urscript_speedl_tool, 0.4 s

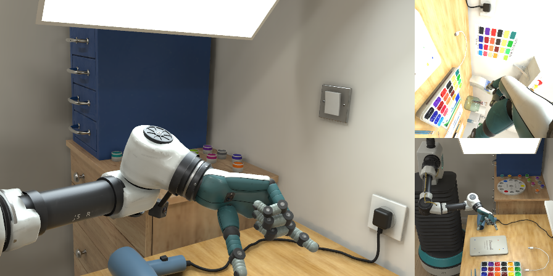R 104 266 472, 46 51 -73, 87 -7 50, 72, tips 15 -12 123, 15 106 124, 6 44 75, -10 40 66, -21 39 60. Base. Camera 377, 1 23 97, 100 -5 0

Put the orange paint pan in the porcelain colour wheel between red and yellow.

speedl(in_tool([0.054, 0.014, -0.021, -0.06, 0.16, -0.05]), a=5)
rq_move(64)
set_thumb([0.000, 0.000, 0.000])
set_index([0.000, 0.000, 0.000])
set_middle([0.000, 0.000, 0.000])
set_ring([0.000, 0.000, 0.000])
set_little([0.000, 0.000, 0.000])
set_base([0.000, 0.000, 0.000])
